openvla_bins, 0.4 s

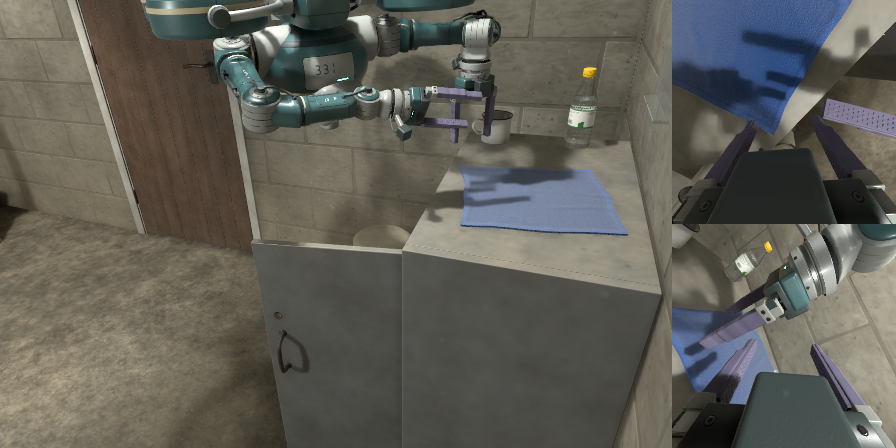R 291 -249 1071, 99 5 9, 10 -47 -88, 80. L 325 -216 1174, 7 87 49, -93 23 -29, 80. Camera 1435, -7 -87 -49

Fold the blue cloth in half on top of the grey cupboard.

112 186 158 234 148 209 255 128 128 128 128 128 128 255
